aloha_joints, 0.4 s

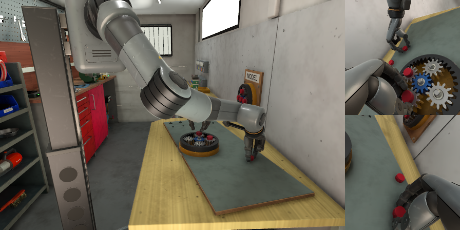R joints 11 48 -34 89 53 -38 -8, 554 -299 880, -1 0 -100, 87 50 -1, 22, tips 17 25 124, 25 63 125, 6 63 125, -13 40 66. L joints 46 36 -88 106 18 -46 53, 439 -76 941, 0 0 -100, -65 76 0, 26, tips 16 -26 124, 25 -68 124, 6 -68 125, -13 -42 57. Torso joints 842. Base. Camera -19 -846 1278, 38 88 -29, 92 -40 -2
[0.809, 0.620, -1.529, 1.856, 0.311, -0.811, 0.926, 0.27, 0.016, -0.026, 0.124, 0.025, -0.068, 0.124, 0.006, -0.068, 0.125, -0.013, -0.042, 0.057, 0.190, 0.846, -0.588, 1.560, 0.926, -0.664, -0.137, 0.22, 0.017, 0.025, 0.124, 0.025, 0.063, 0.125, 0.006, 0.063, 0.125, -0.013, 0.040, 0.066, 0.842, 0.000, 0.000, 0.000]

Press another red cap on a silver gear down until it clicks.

[0.776, 0.651, -1.534, 1.881, 0.275, -0.803, 0.930, 0.28, 0.017, -0.025, 0.124, 0.025, -0.069, 0.124, 0.006, -0.068, 0.125, -0.013, -0.041, 0.065, 0.190, 0.844, -0.590, 1.554, 0.928, -0.659, -0.141, 0.04, 0.018, 0.044, 0.119, 0.024, 0.054, 0.122, 0.006, 0.054, 0.121, -0.013, 0.040, 0.061, 0.842, 0.000, 0.000, 0.000]
